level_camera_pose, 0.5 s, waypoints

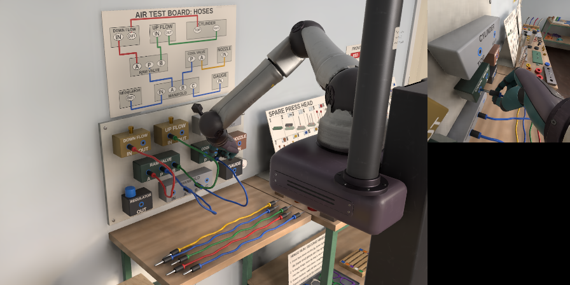R 6 555 1344, -33 85 40, 77 0 64, 2, tips 15 35 124, 16 58 125, 7 45 63, -10 43 56, -22 42 51. Base. Camera 1604, 0 35 94, 100 0 0
R502639586467585540577500564002t500500500i500500500m500500500r500500500l500500500 B500500500

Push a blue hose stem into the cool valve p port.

R501639587467585540577500563000t502519493i503481492m500499501r500500499l501500500
